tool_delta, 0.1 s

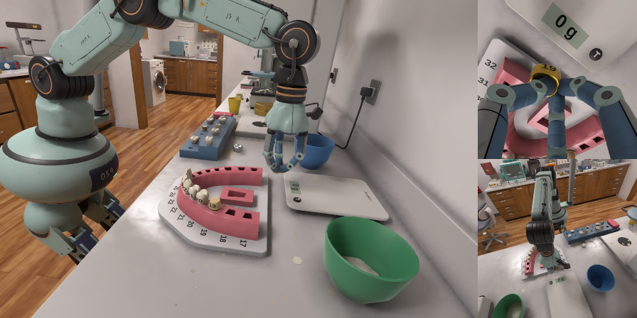R 110 241 478, 1 100 0, 3 0 -100, 1, tips 0 -10 146, 7 4 145, -7 3 146. Base. Camera 326, 3 43 90, 100 -7 0

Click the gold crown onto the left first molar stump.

R496519499500500500499t500510494i491493494m509491494
